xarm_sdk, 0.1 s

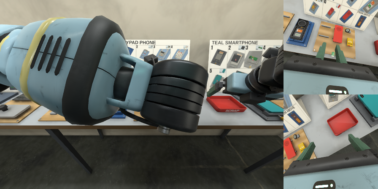R 541 -317 109, 58 -20 -79, -32 -95 0, 110. L 519 -39 108, 76 0 -65, 0 -100 0, 31. Base. Head 0 35. Camera 263 1 316, 82 0 -58, 0 -100 0
right.set_servo_cartesian([541.3, -316.8, 109.5, -179.7, -37.9, -19.1])
right.set_gripper_position(850)
left.set_servo_cartesian([519.0, -38.6, 108.3, 179.8, -49.5, 0.2])
left.set_gripper_position(236)
base.move(0.0, 0.0, 0.0)
head.move(0.0, 35.2)

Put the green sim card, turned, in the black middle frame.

right.set_servo_cartesian([541.4, -317.3, 109.1, -179.7, -37.9, -19.1])
left.set_servo_cartesian([517.5, -60.6, 84.6, 179.7, -54.0, 0.2])
base.move(0.0, 0.1, 0.0)
head.move(-0.1, 35.3)
